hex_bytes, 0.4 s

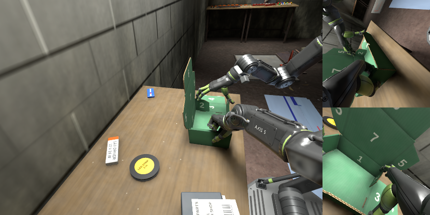R 228 489 735, -6 100 0, -97 -5 22, 96, tips 15 -34 108, 21 123 113, 3 130 109, -13 120 113, -28 116 94. L 175 514 516, -41 91 4, -23 -6 -97, 3, tips 16 -41 122, 24 -58 124, 6 -59 124, -10 -43 56, -22 -42 51. Base. Camera 1356, -4 56 83, 100 6 0

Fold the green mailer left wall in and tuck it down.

7FA8008018008008000008008008008008008008008008008008008008008008007F77EB7F766F7F67EBFFF80A7F27F48007F680D8007F2809800800800800800800800800800
